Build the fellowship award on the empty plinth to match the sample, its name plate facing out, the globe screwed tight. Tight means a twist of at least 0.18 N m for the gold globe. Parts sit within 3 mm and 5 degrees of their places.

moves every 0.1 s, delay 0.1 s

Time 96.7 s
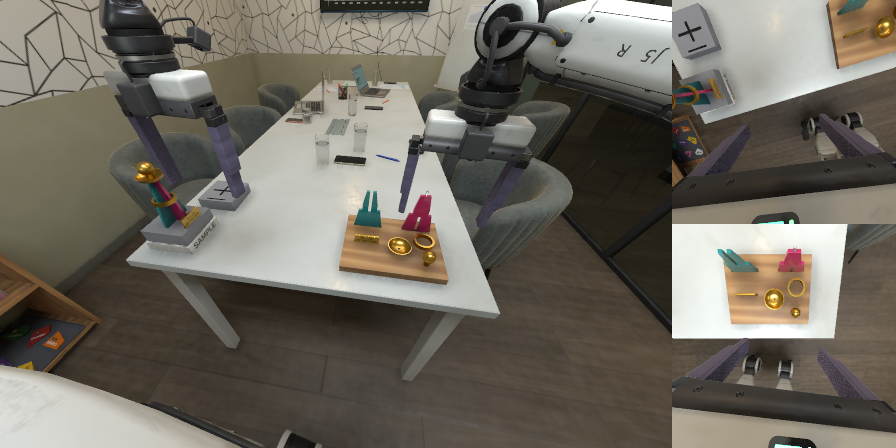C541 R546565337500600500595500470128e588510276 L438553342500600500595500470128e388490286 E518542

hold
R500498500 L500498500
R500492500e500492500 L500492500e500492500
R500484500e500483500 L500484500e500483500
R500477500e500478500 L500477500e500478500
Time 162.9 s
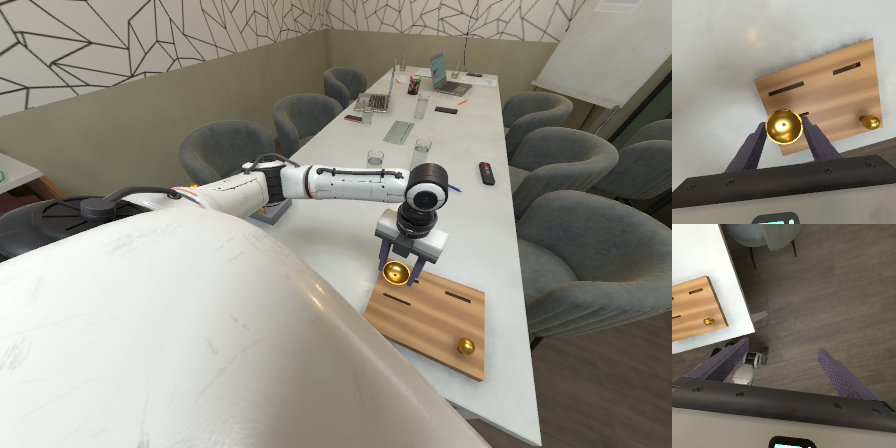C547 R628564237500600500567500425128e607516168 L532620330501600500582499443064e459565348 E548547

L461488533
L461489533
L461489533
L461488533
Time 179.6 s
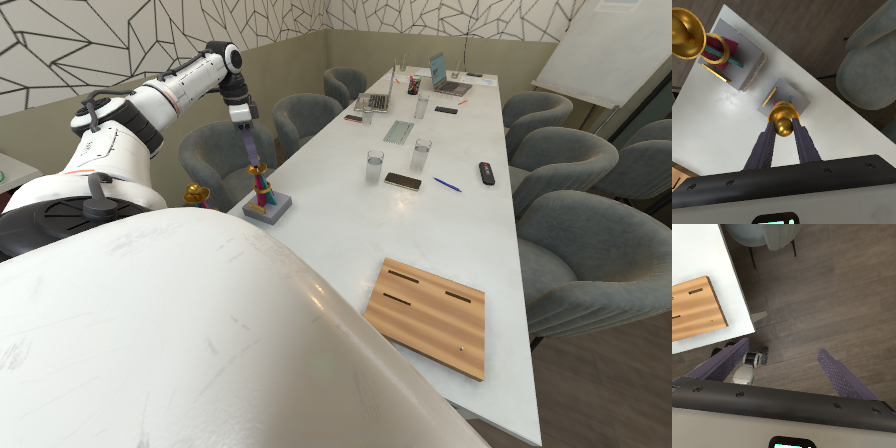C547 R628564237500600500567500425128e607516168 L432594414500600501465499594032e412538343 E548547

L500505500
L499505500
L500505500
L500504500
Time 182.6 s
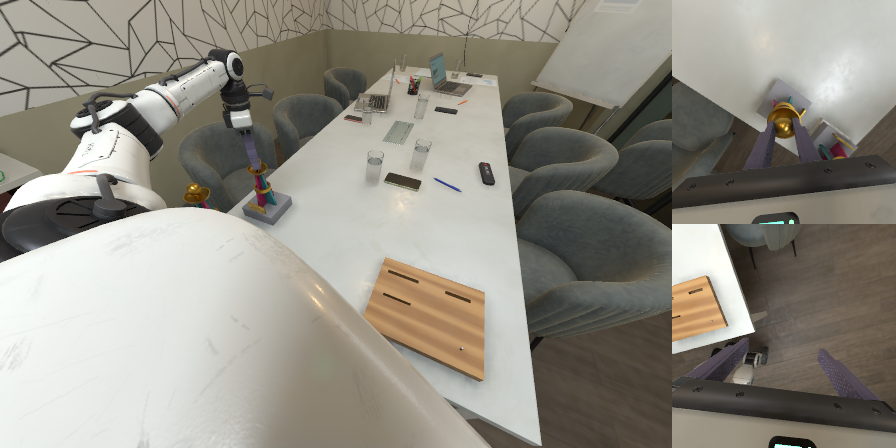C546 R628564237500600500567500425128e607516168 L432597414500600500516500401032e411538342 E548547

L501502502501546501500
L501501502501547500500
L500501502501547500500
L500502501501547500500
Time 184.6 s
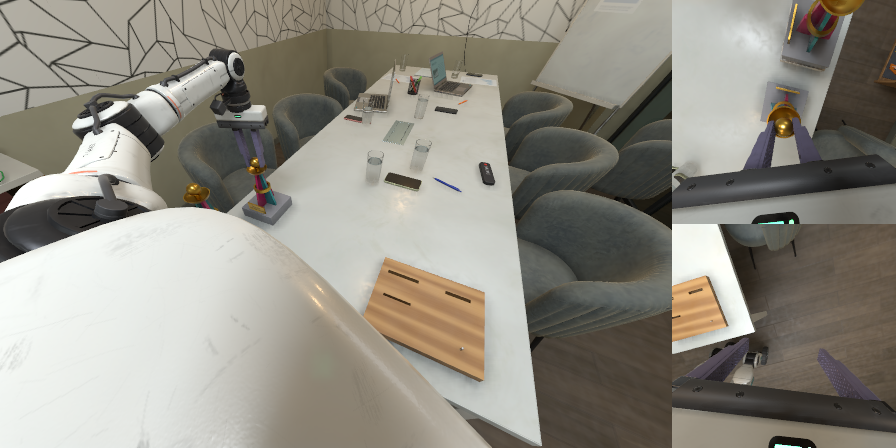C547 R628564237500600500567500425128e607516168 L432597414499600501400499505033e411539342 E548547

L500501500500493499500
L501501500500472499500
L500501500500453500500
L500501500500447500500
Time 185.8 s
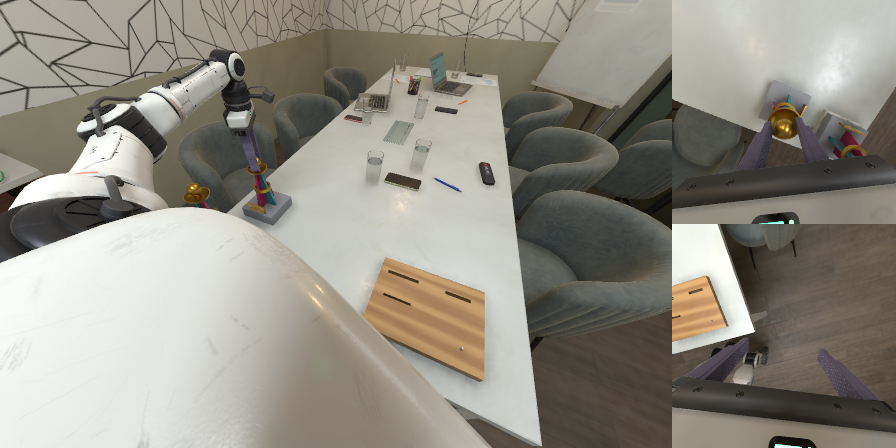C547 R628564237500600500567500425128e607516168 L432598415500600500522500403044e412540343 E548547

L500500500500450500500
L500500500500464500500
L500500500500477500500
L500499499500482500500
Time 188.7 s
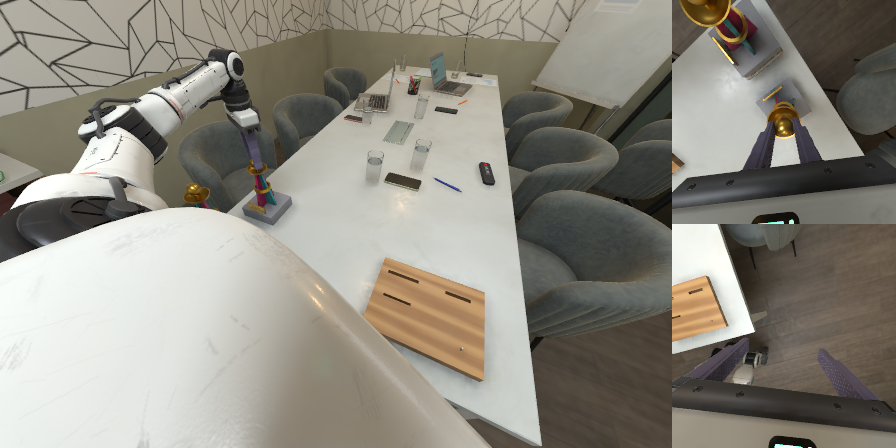C547 R628564237500600500567500425128e607516168 L432598414500600500439500579032e412540343 E548547

L500500500500528500500
L500500500501546501500
L500500500501553501500
L500500501500554500500
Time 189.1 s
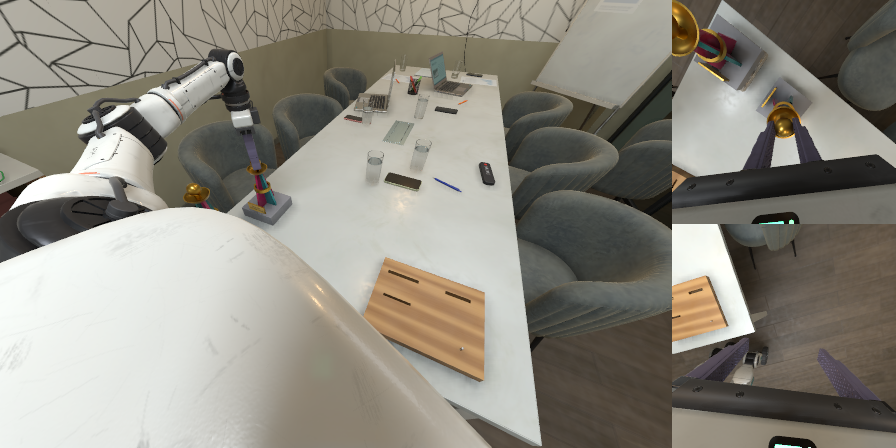C547 R628564237500600500567500425128e607516168 L432598414500600501474500597032e412540342 E548547

L500500501500554500500
L500500501501550500500
L500500501501537500500
L500500501500524500500
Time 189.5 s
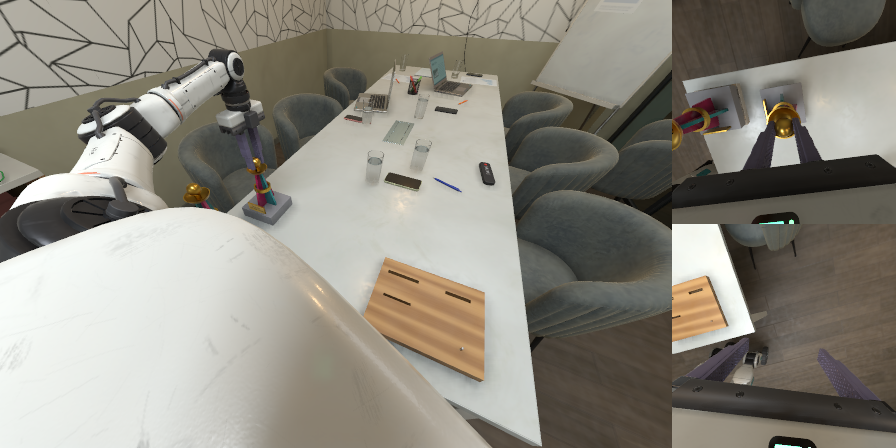C547 R628564237500600500567500425128e607516168 L432598414500600500551500586032e412540342 E548547

L501500501500518500500
L501500500501518500500
L500500500501518500500
L500500501500522500500
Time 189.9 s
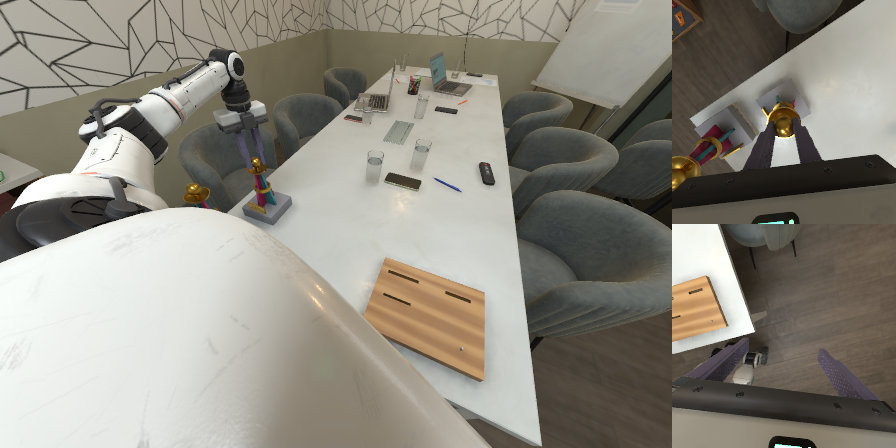C547 R628564237500600500567500425128e607516168 L432598414500600500577500564032e412540342 E548547

L500500501500536500500
L500500501500549500500
L500500500500554500500
L501500500500554500500
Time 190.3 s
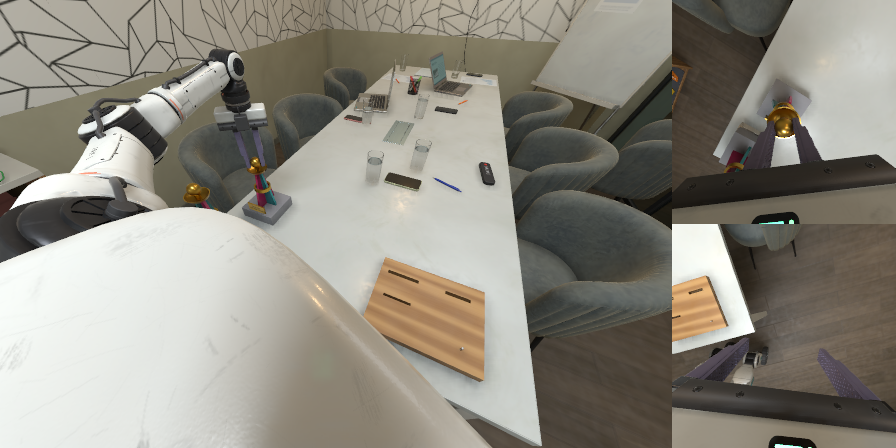C547 R628564237500600500567500425128e607516168 L432598414500600500599500517032e412541343 E548547

L501500500500554500500e498495499
L500500500500554500500
L500500500500554500500
L500500500500550500500
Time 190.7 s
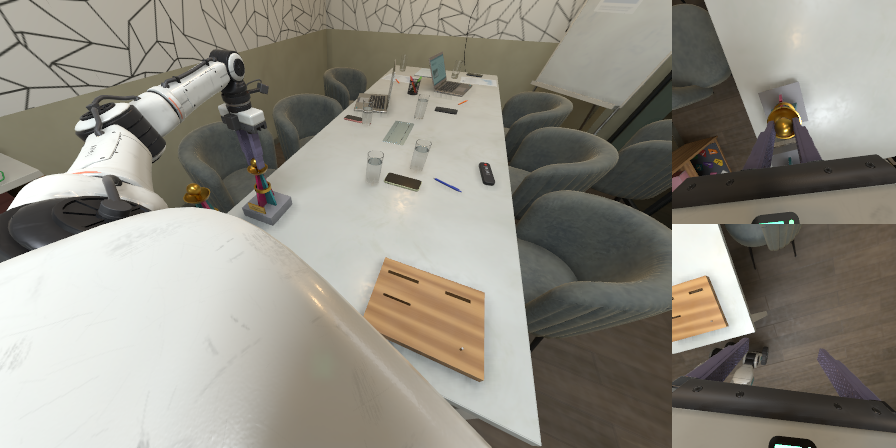C547 R628564237500600500567500425128e607517168 L432598414500600500579500439032e412539342 E548547

L500500501500536500500
L500500501500524500500
L500500500501519500500
L500500500501518500500
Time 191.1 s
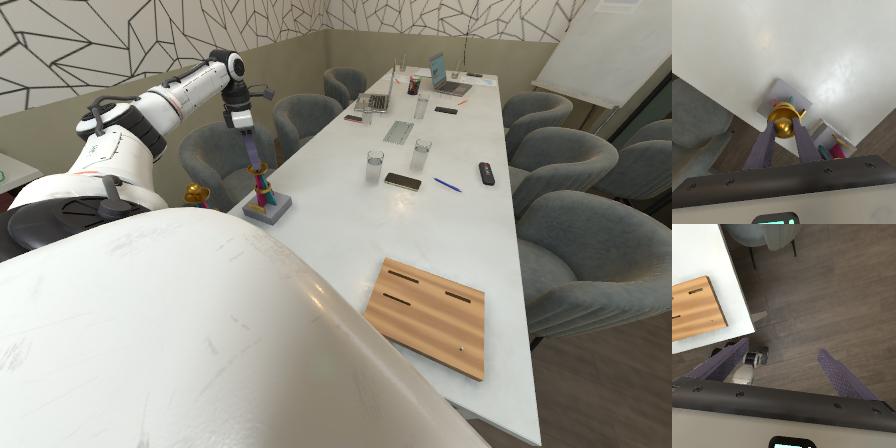C547 R628564237500600500567500425128e607517168 L432598415500600500532500405032e412540343 E548547

L500500501500518500500
L501500501500522500500
L501500500500536500500
L500500500501549500500
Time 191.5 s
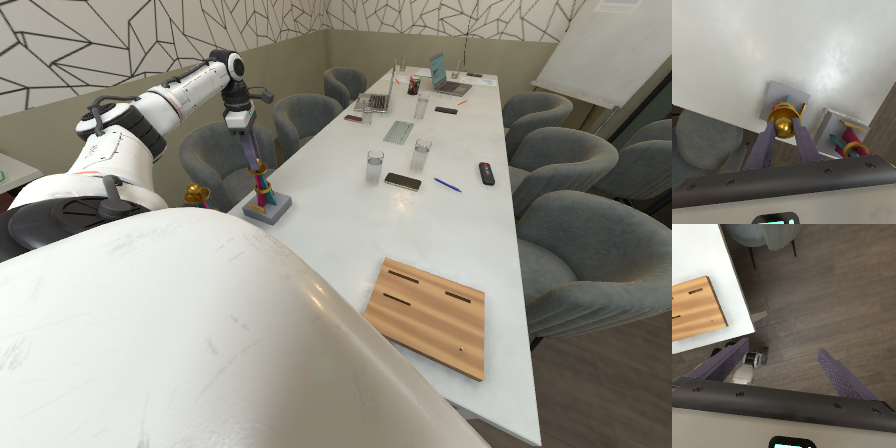C547 R628564237500600500567500425128e607517168 L432598414500600500502500400032e412540343 E548547

L500500500500553500500
L500500501500554500500
L500500501500554500500
L500500500501554500500
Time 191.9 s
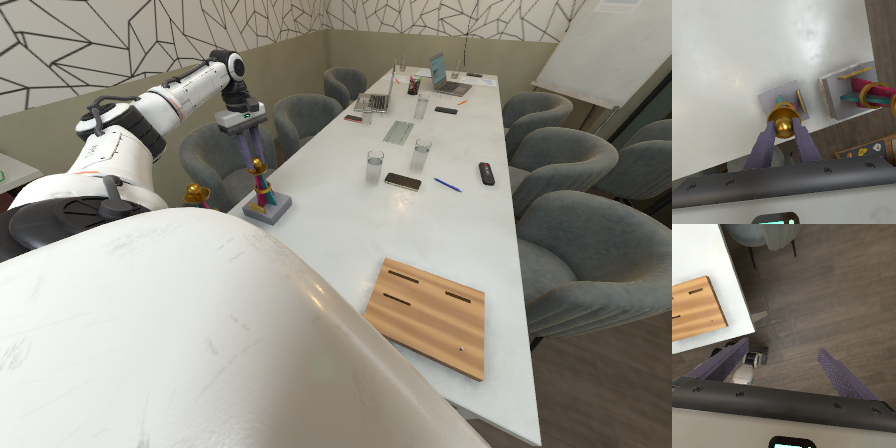C547 R628564237500600500567500425128e607517168 L432598414500600500424500435032e412540343 E548547

L500500500501555500500
L500500501500548500500
L501500501500527500500
hold
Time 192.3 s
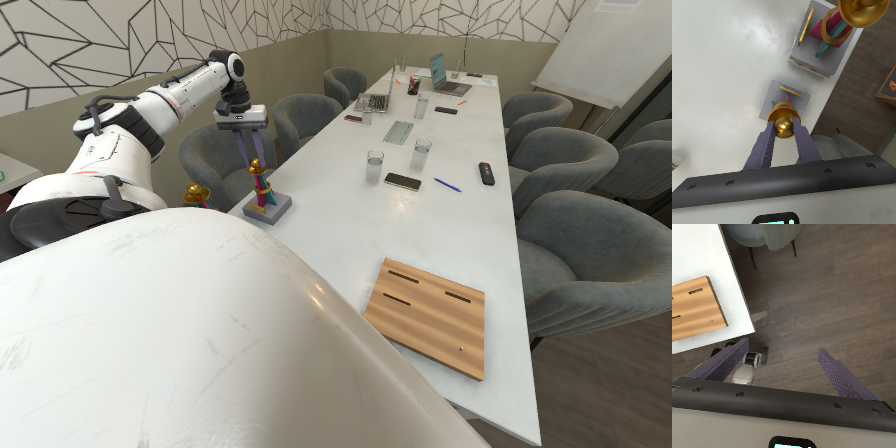C547 R628564237500600500567500425128e607517168 L432598414500600500400500498032e412540342 E548547

L500500500
hold
L500500500500500499512
hold
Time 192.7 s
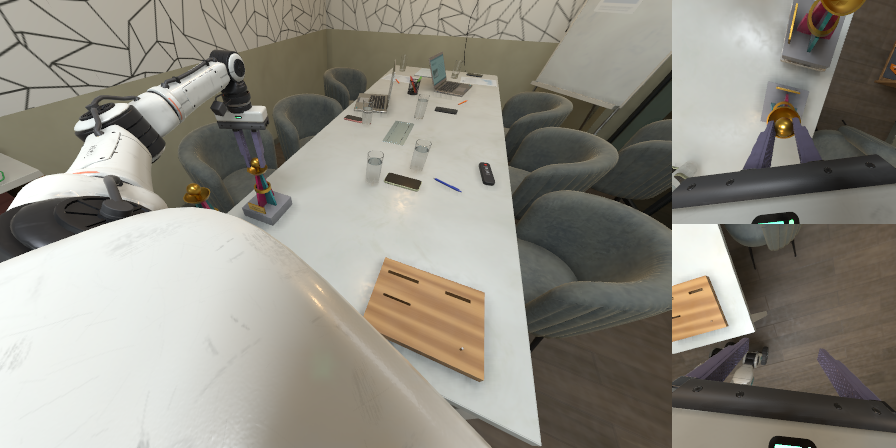C547 R628564237500600500567500425128e607517168 L432598414500600501400499505032e412539342 E548547

hold
hold
hold
hold
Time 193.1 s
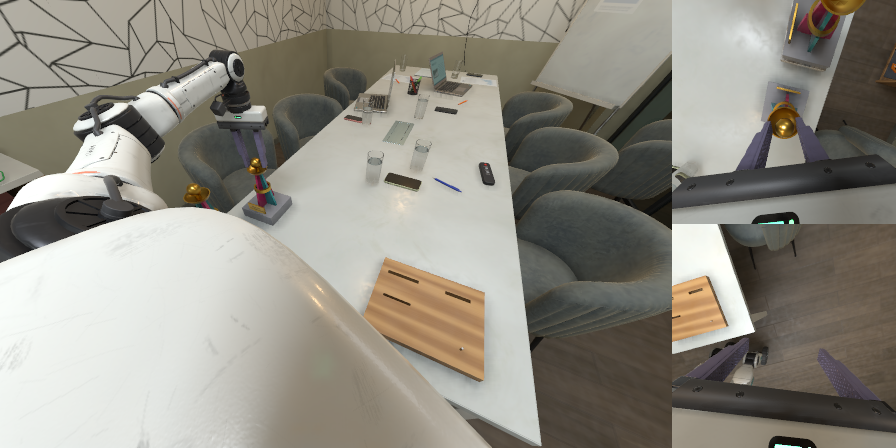C547 R628564237500600500567500425128e607517168 L432598414500600501400500505044e411539342 E548547

L500500500500493500500
L500500500500472500500
L500500500500454500500
L500500500500447500500
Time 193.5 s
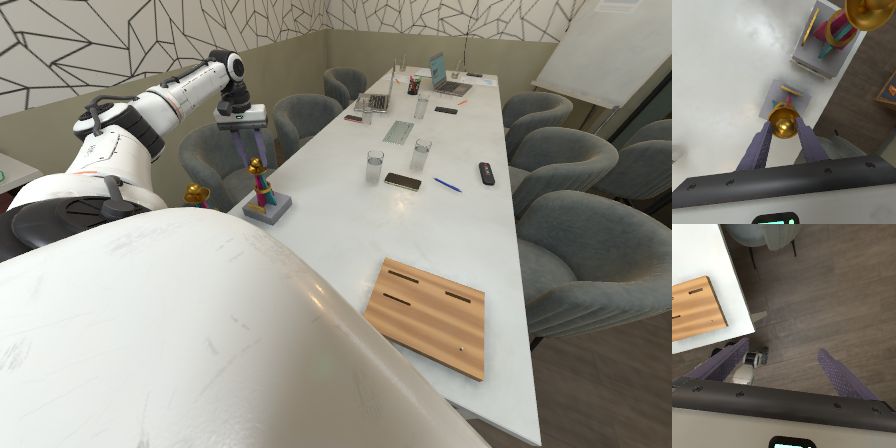C547 R628564237500600500567500425128e607517168 L432598414500600501403500477044e411539342 E548547

L500500500500446500500
L500500500500446500500
L500500500500445500500
L500500500500445499500
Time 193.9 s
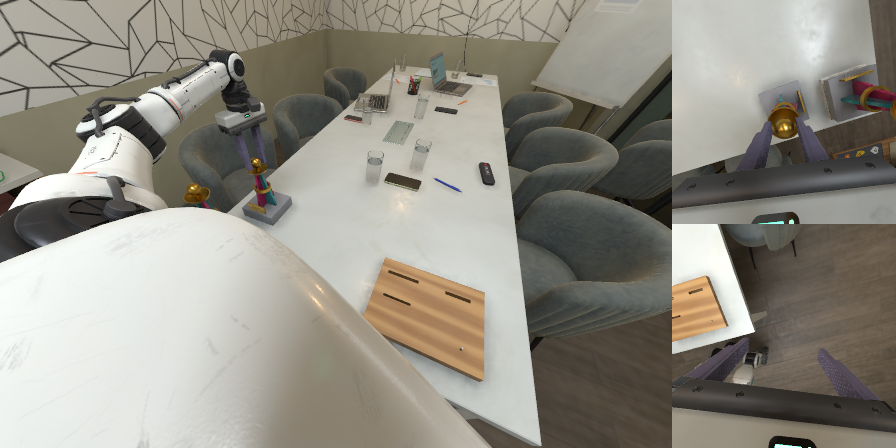C547 R628564237500600500567500425128e607517168 L432598415500600501451500413044e412540342 E548547

L500500500500446499500e498497499
L499500500500446500500
L500500500500446500500
L501501500500446499500
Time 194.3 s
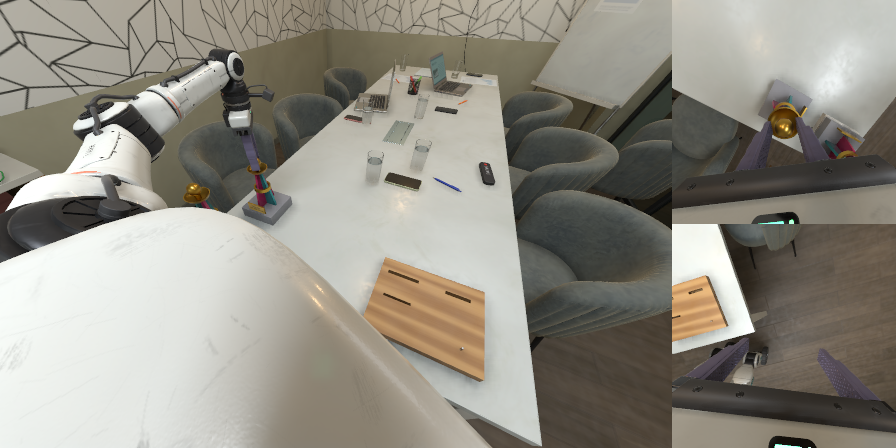C547 R628564237500600500567500425128e607516168 L432598415500600501532501405044e411539342 E548547

L500500500500446499500
L499499500500446500500
L500500500500445500500
L501500500500445500500
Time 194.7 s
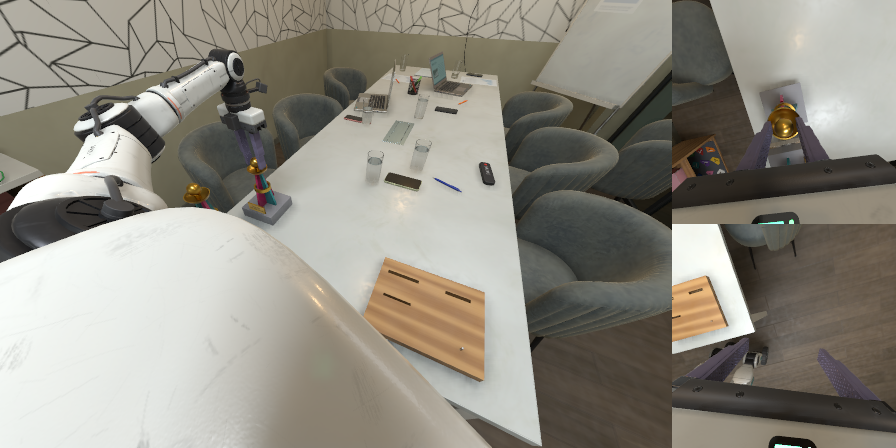C547 R628564237500600500567500425128e607516168 L432598415500600501592501460044e411539342 E548547

L500500500500446499500
L500500499500446499500
L500500499500446499500
L500500500500446500500
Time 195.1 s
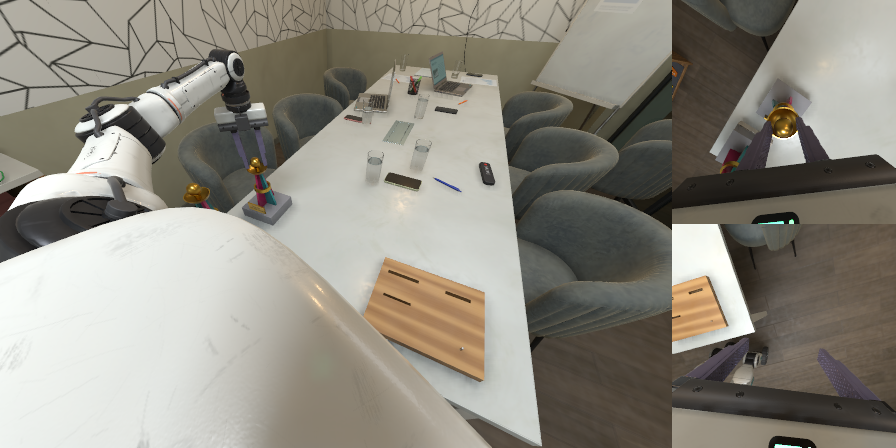C547 R628564237500600500567500425128e607516168 L432598414500600501591500541044e411540342 E548547

L500500500500446500500
L500500500500446499500
L499500500500446499500e499497500
L500500500500445499500
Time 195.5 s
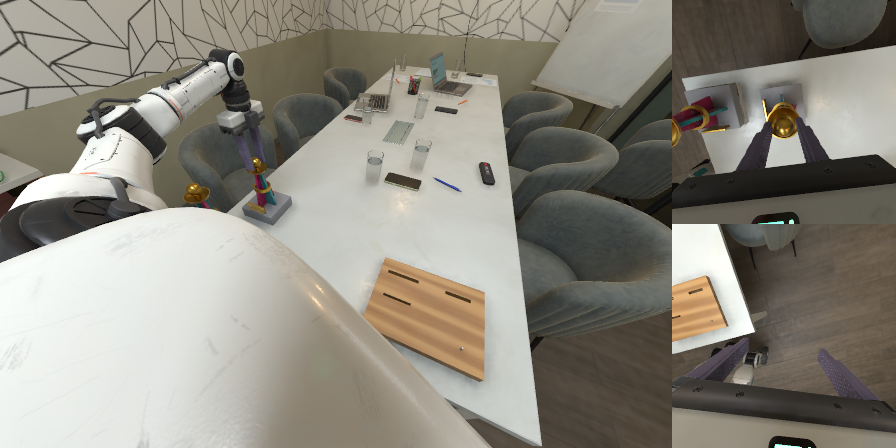C547 R628564237500600500567500425128e607516168 L432598414500600501532499595044e412540342 E548547

L500500500500445500500
L500500500500446500500
L500500500500453500500
L500500500500473500500
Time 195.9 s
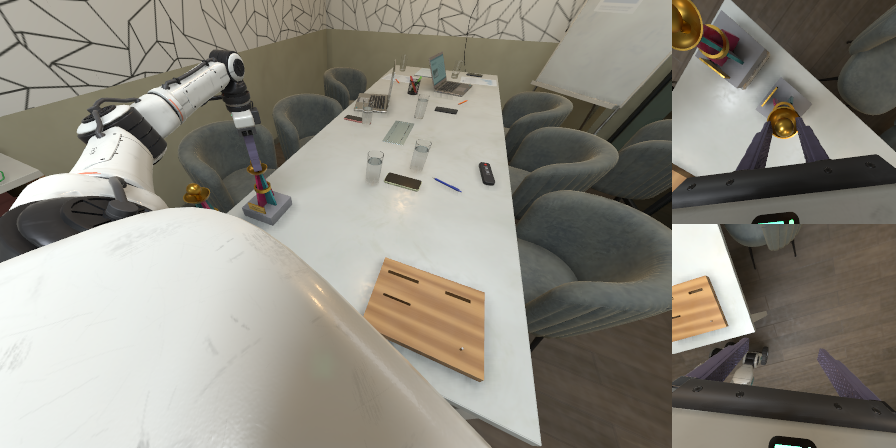C547 R628564237500600500567500425128e607517168 L432598414500600500452499588044e412540342 E548547

hold
hold
L500500500500501500482
hold
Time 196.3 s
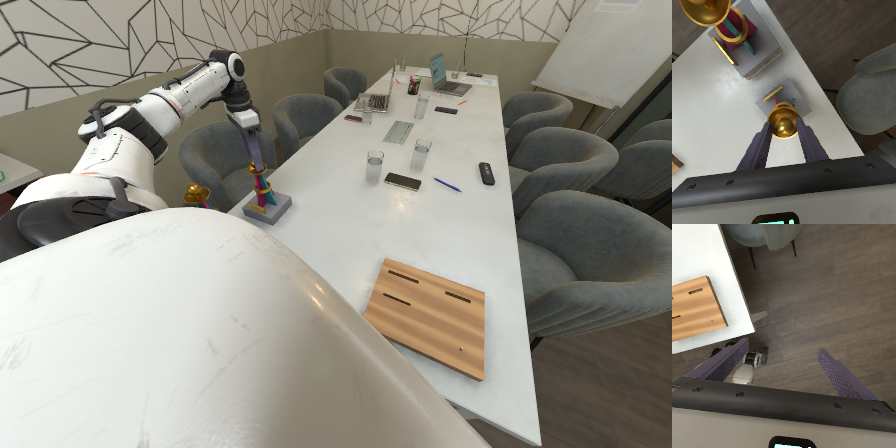C547 R628564237500600500567500425128e607517168 L432598414500600500440500580044e412541342 E548547

hold
hold
hold
hold
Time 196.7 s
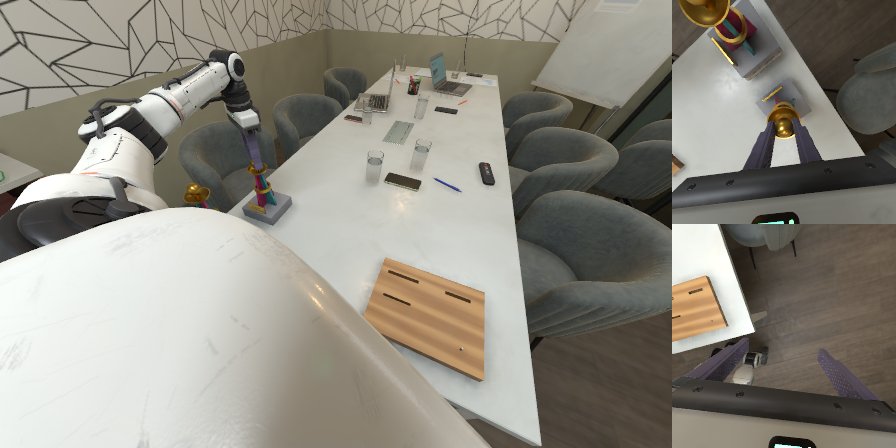C547 R628564237500600500567500425128e607517168 L432598414500600500440500580032e412541342 E548547

L500500500500507500500
L500500500500527500493
L500500500500546500504
L500500500500553500500
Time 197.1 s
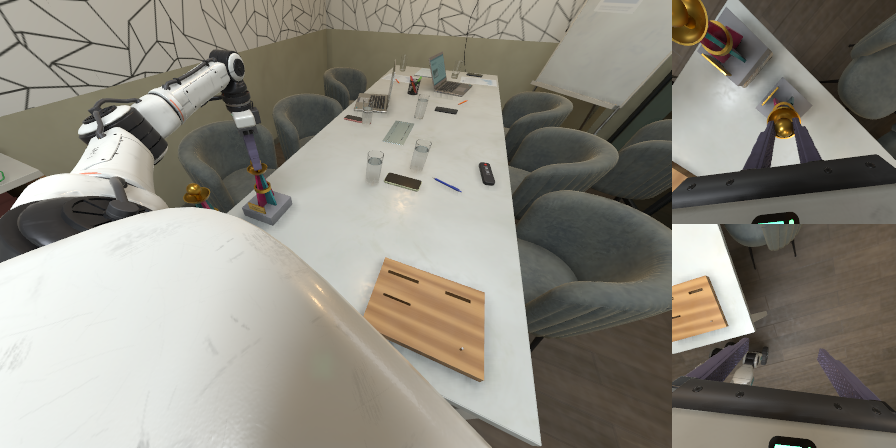C547 R628564237500600500567500425128e607517168 L432598414500600500465500594032e412541343 E548547

L500500500500554500500
L500500501500554500500
L500500501500554500500
L500500500501555500500
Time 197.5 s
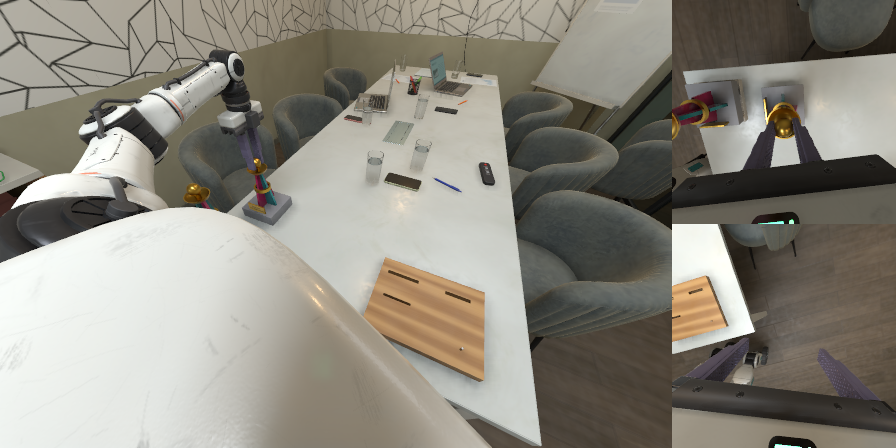C547 R628564237500600500567500425128e607517168 L432598414500600500545500589032e412541343 E548547

L501500500501555500500
L501500501500554500500
L501500501500554500500
L500500500500555500500
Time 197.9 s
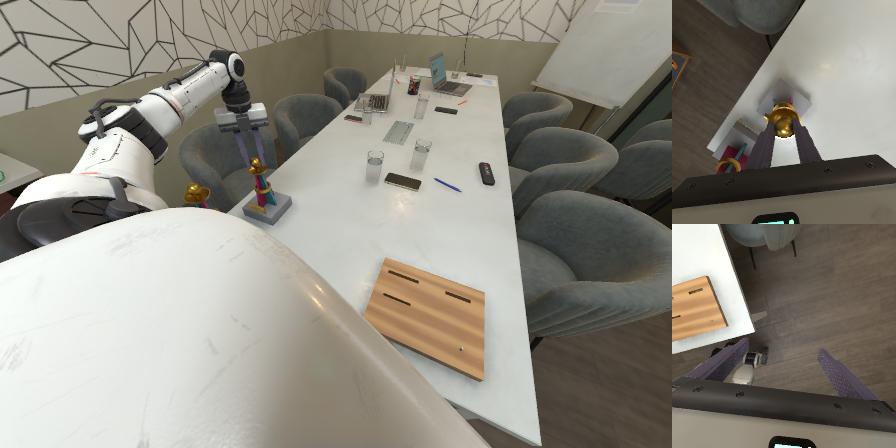C547 R628564237500600500567500425128e607517168 L432598414500600500596500527032e412541342 E548547

L500500500500555500500
L500500501500554500500
L500500501500554500500
L501500500500554500500
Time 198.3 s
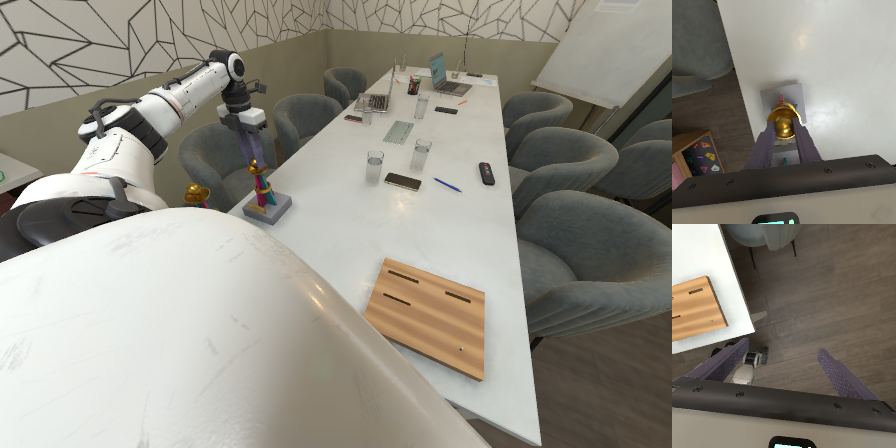C547 R628564237500600500567500425128e607517168 L432598414500600500585500447032e412541343 E548547

L501500500500554500500
L500500500500555500500e498495500
L500500500500555500500
L500500500500554500500
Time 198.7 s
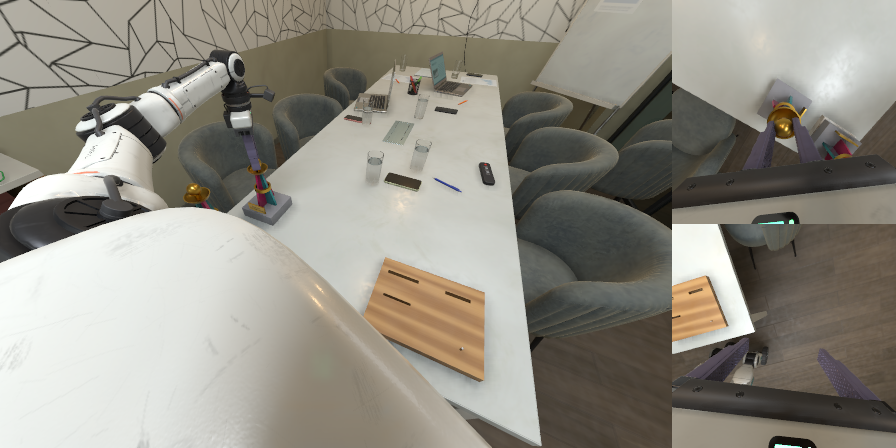C547 R628564237500600500567500425128e607516168 L432598414500600500517500402032e412540343 E548547

L500500500500554500500
L500500500500554500500
L500500500500554500500
L500500501500555500500
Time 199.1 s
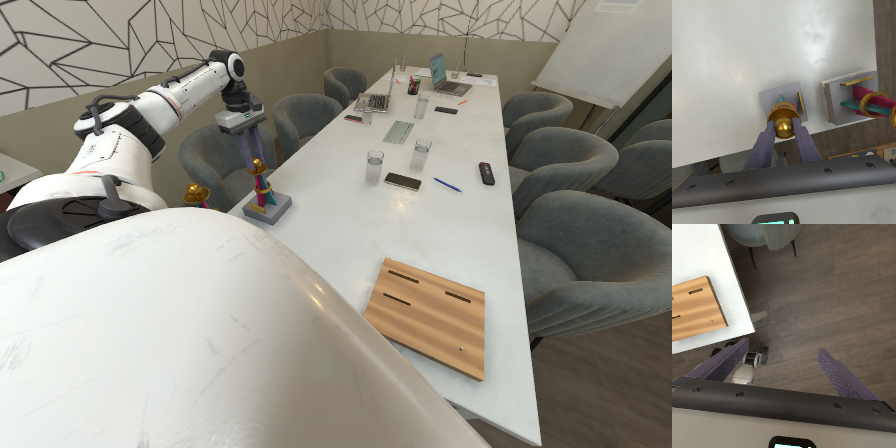C547 R628564237500600500567500425128e607516168 L432598414500600500439500420032e412539342 E548547

L500500501500555500500
L500500500501554500500
L500500500501547500500
L500500501500527500500
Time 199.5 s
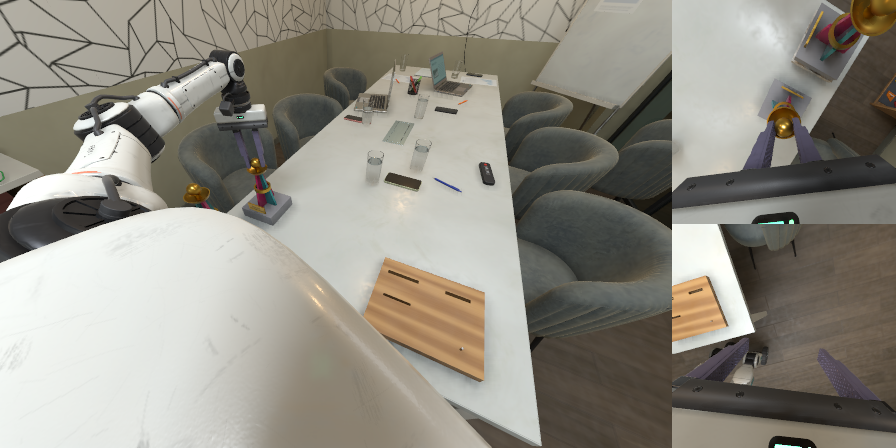C547 R628564237500600500567500425128e607516168 L432598414500600501400500490032e411539342 E548547

hold
L501500500500501500500
hold
L500500500500500499512
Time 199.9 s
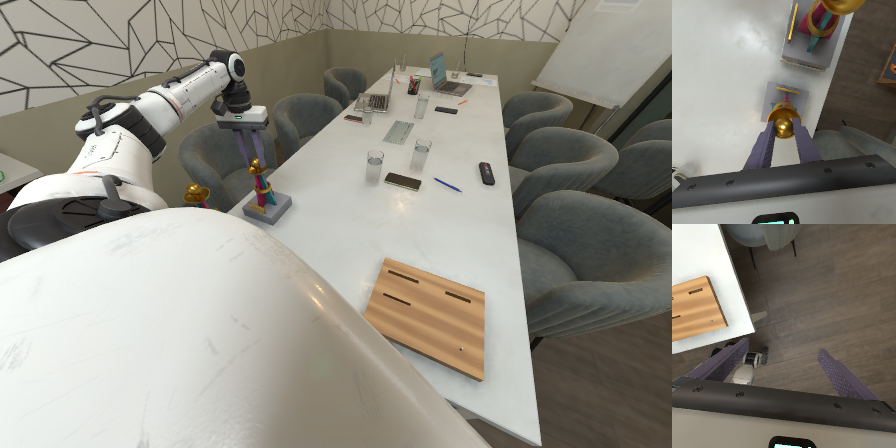C547 R628564237500600500567500425128e607517168 L432598414499600501400499505032e412539342 E548547

hold
hold
hold
L500500500500493500500
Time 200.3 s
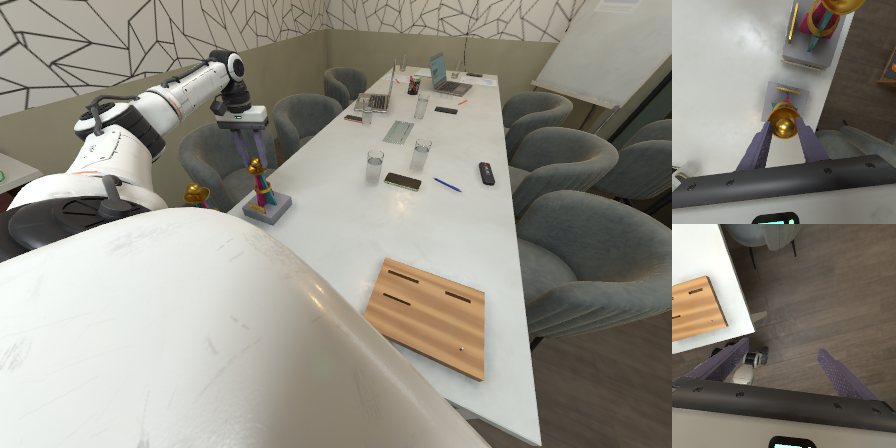C547 R628564237500600500567500425128e607516168 L432598415500600500400500505044e412539342 E548547

L500500500500472500500
L500500500500454500500
L500500500500447500500
L500500500500446500500
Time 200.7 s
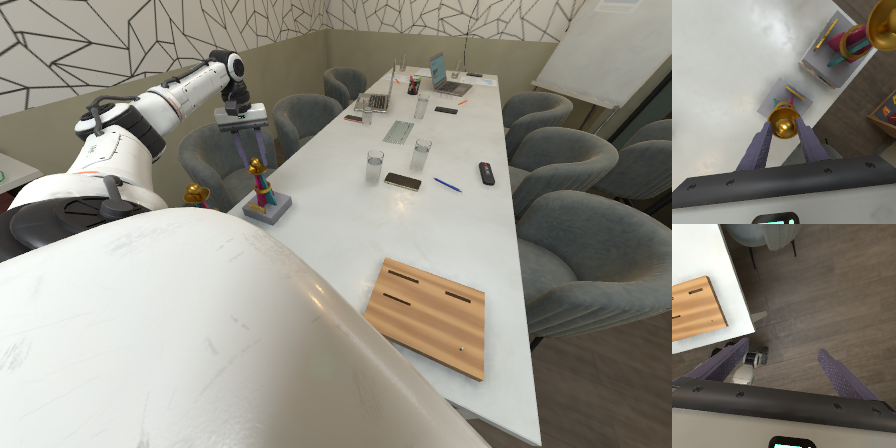C547 R628564237500600500567500425128e607517168 L432598415500600501409500458044e412540342 E548547

L500500500500446500500
L500500500500445500500
L500500500500445500500
L500500499500446500500
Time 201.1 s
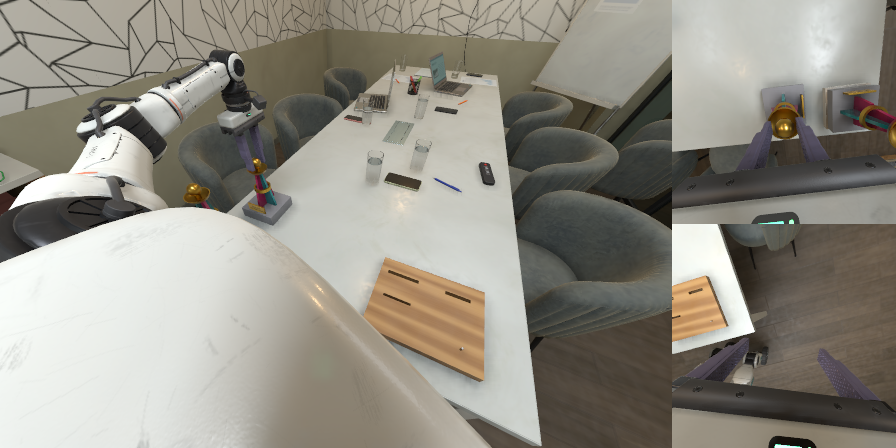C547 R628564237500600500567500425128e607517168 L432598415500600501471501404044e412540342 E548547

L500500499500446499500
L500500500500446499500e498497499
L500500500500446500500
L500499501500445500500
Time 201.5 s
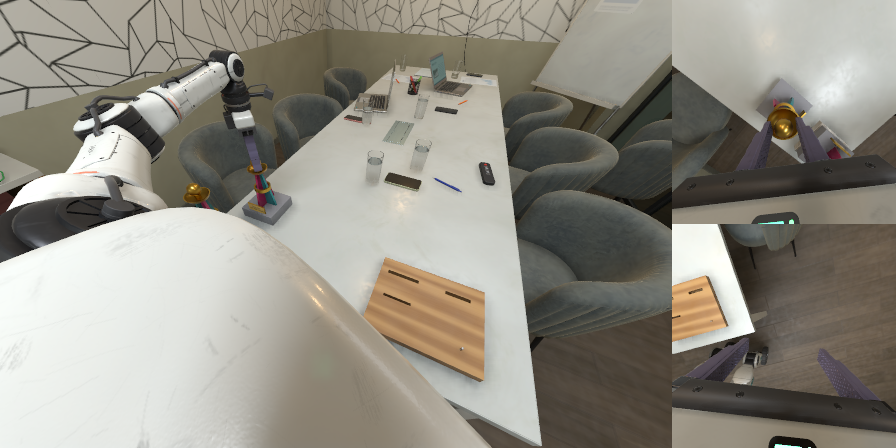C547 R628564237500600500567500425128e607516168 L432598414500600501551501414044e411539342 E548547

L500500500500445500500
L499501500500446500500
L500500500500446499500
L500500500500446499500
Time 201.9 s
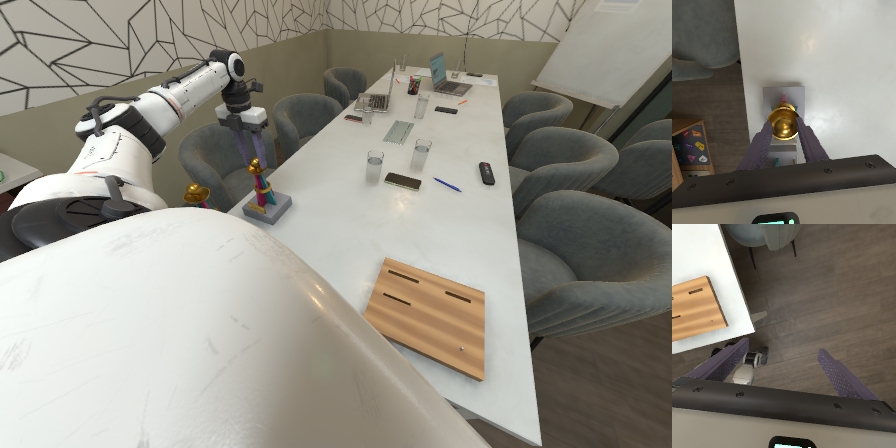C547 R628564237500600500567500425128e607516168 L432598415500600501598501480044e412540342 E548547

L500500500500446500500
L500500500500446500500
L500500499500446499500
L500500499500445499500
